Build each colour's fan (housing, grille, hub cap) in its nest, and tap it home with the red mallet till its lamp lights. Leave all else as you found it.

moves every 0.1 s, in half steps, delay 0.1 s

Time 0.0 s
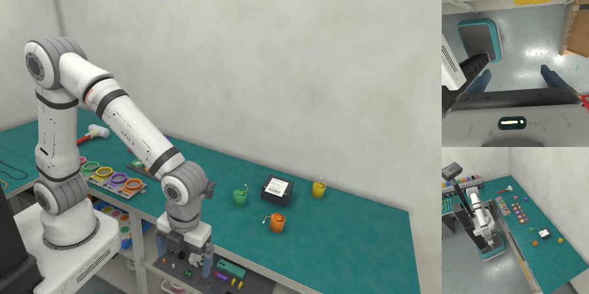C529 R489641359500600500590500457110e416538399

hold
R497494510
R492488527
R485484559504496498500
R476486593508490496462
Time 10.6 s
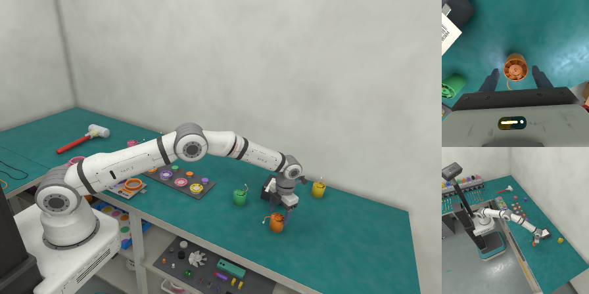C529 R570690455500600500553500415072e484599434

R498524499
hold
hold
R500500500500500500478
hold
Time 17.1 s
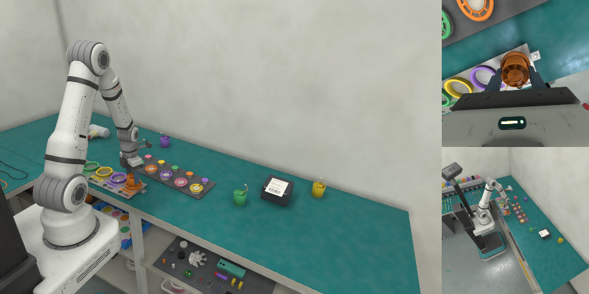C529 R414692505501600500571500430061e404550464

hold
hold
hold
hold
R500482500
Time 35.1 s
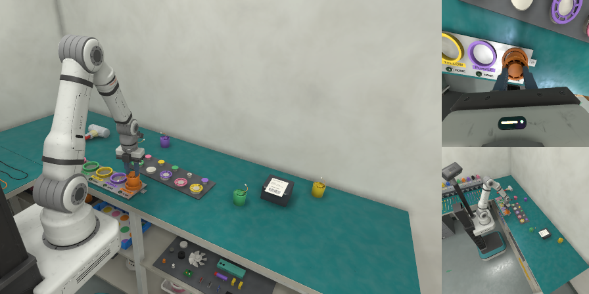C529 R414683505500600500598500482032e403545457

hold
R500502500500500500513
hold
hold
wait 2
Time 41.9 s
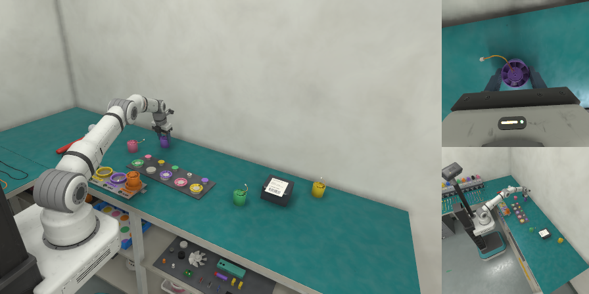C529 R431695607511597519587500450056e409610508

R479458448500514500500
R467458419500526500500
R456462393500534500500
R452466379500538500500
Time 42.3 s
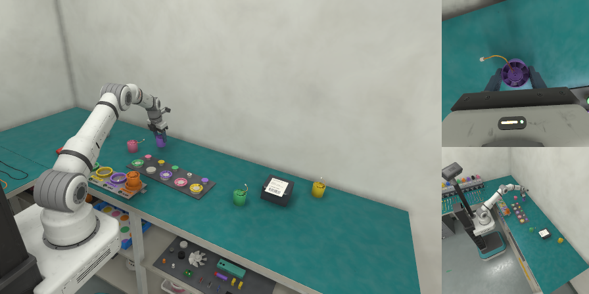C529 R427687595513597519580501440056e407593502

R449474372497538500500
R448476371497538500500
R451480371497540500500
R451482371500540500500
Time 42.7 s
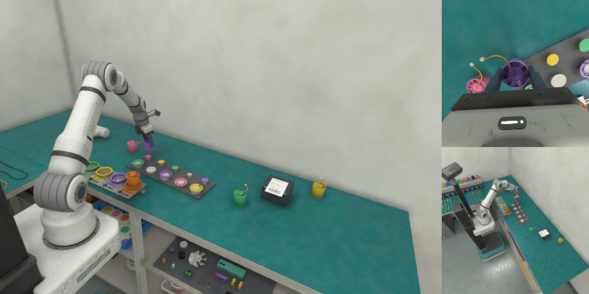C529 R416681570518597514561501420056e400570489

R449486370500540500500
R448488371497540500500
R448492371497540500500
R449498372497538500500
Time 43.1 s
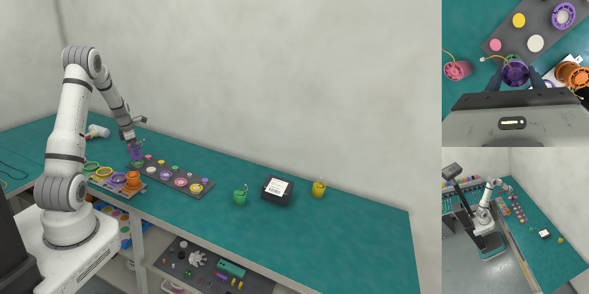C529 R406678543521597509536501407056e394556474

R452504379499536502500
R456510393499534502500
R467516422498524499500
R480520451498514499500
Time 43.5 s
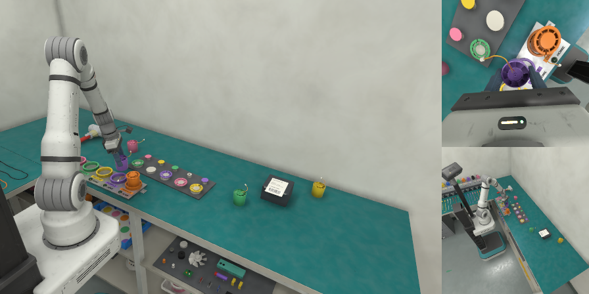C529 R396679519522598503512501401056e389548462

R490516477
hold
hold
hold
hold
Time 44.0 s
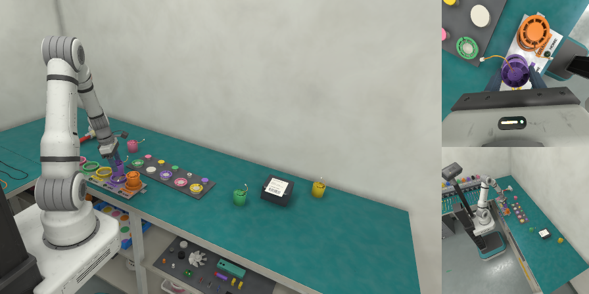C529 R394682515522597502508500400056e387547462

R499514502
R498528503500500503500
R498536503
R499532502
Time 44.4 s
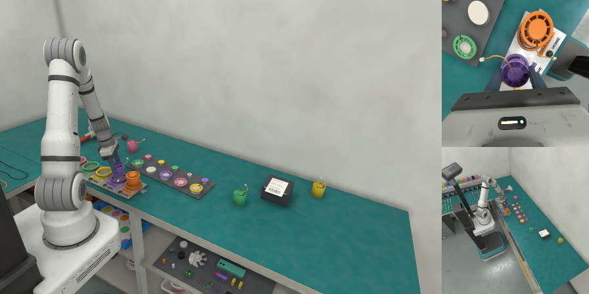C529 R394686516521598502508500400056e387549464

R498530499
R498526499
hold
R500504500
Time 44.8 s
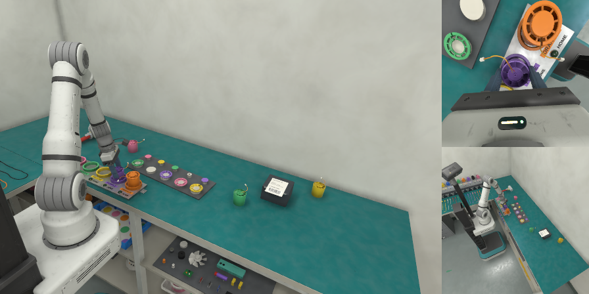C529 R394691515521598502508500400056e386552469

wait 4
R500502500
R500502500500500500516
hold
R500500500
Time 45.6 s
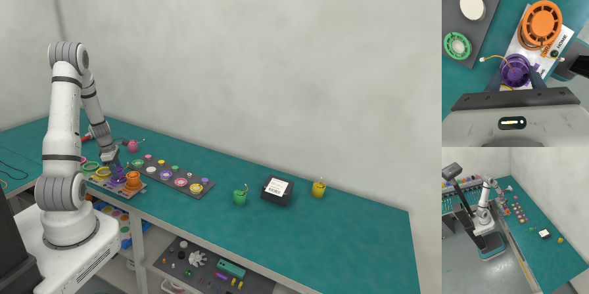C529 R394692515521598502508500400061e386552469

hold
hold
hold
R500484500
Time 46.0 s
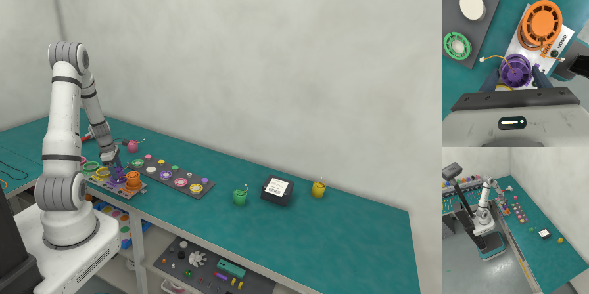C529 R394691515521598502508500400072e386552469

R500464500
R503444500
R509438502500496500500
R532448507499478504500
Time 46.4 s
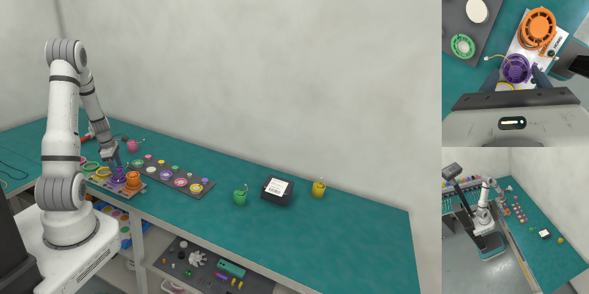C529 R394683516521598502508500400072e387547461

R560466514498460506503
R588486520497444510500
R602498525494436511500
R609506526494430511500
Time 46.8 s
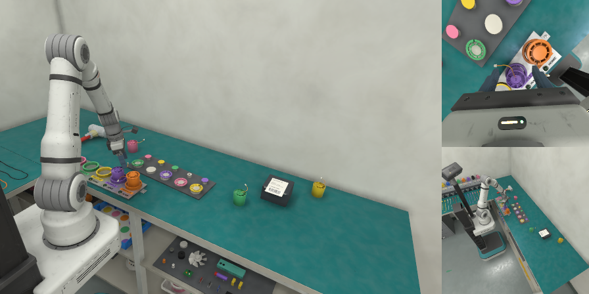C529 R408677519514599506538500407075e397546458

R608514523493428509500
R610522522491428508500
R607526522491430505500
R599532519491434505500
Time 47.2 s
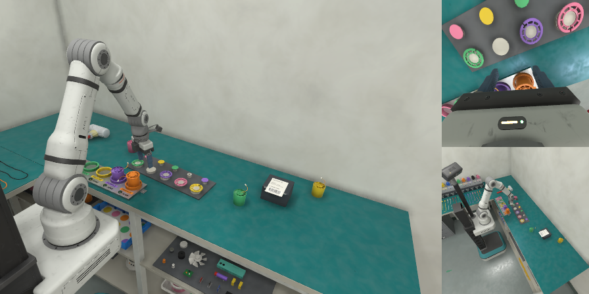C529 R428680523505600506573500432075e407549463

R585538515492440504500
R560540511493454502500
R535534507494472501500
R513518503498486499500
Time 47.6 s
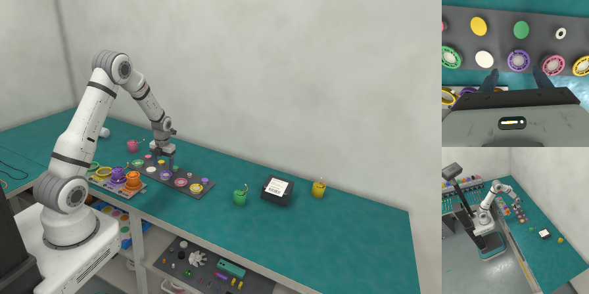C529 R445688526500600501594500467075e419558471

R503506500
hold
hold
R500500500
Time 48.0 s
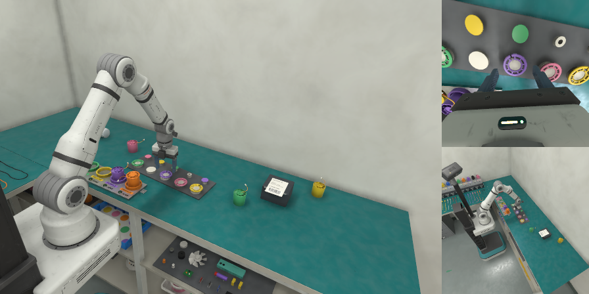C529 R447690527500600500596500473075e421560472

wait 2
R500514500499500502500
R500530500
R500536500
R499530502
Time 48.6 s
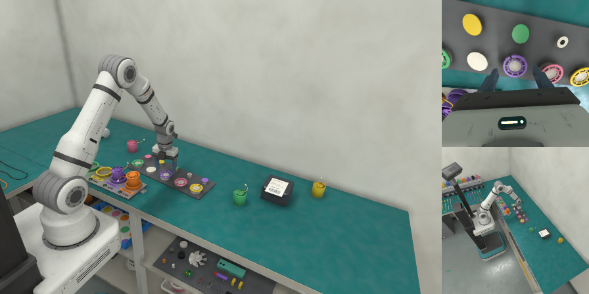C529 R447693527500600500596500473075e422561474

R498516499
hold
R500500500
R500500500500500500460
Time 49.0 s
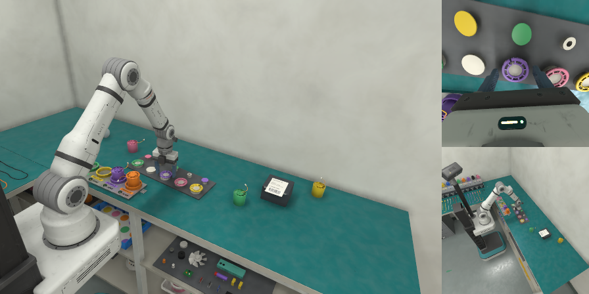C529 R447697527500600500596500473075e423563476

R500500500500500500460
R500498500500500500460
R500498500
hold
hold
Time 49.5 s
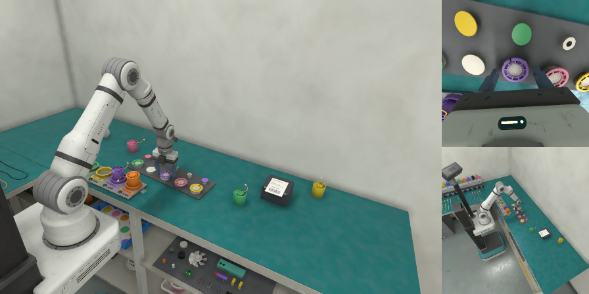C529 R447697527500600500596500473075e423563476

R500500500500500500460
R500500500500500500460
R500500500500500500490
R500500500500500500490
R500500500500500500490
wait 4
R498484499500502500500
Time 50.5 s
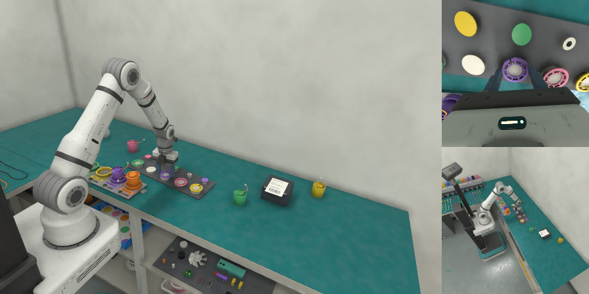C529 R447697527500600500596500473059e423564476

R494466498500506500500
R475446493500520500500
R452436490500536500500
R424438484500548500500
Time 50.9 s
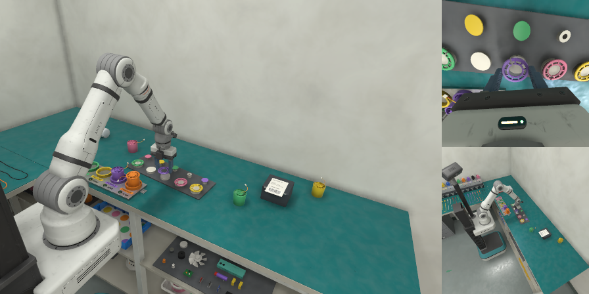C529 R444689526500600500593500464059e420560473

R400446479500556500500
R388458474500558500500
R384468474500558500500
R381480474499558502500
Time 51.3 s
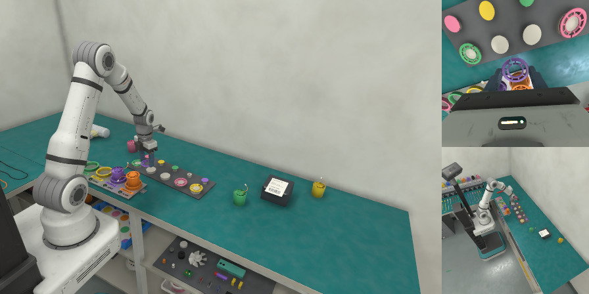C529 R420678521501600500569500427059e405548462

R383490475500558503500
R392504477500554503500
R407514479500546500500
R434522487500532500500
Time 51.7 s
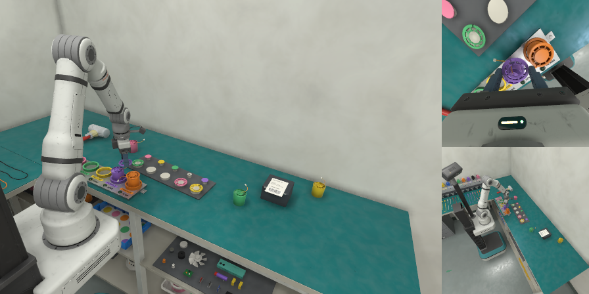C529 R400677517500600500540500408059e397546458

R462524493499520502500
R485518496
hold
hold
